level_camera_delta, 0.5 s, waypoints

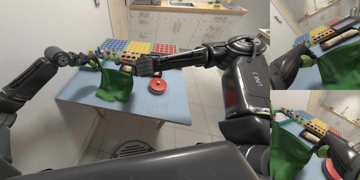R -13 373 405, -24 95 18, 10 -16 98, 0, tips 12 51 122, 22 45 124, 3 51 127, -12 47 122, -27 49 110. L -218 369 447, 30 95 12, -20 18 -96, 0, tips 15 -44 125, 22 -51 126, 6 -48 125, -13 -46 122, -28 -49 109. Base. Camera 516, 0 79 61, 100 0 0

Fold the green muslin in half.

R507527534t508532479i496480489m502485492r500500500l500501500 L508526535503499499500t506459477i496525487m499511494r500500500l500500500 B501500500
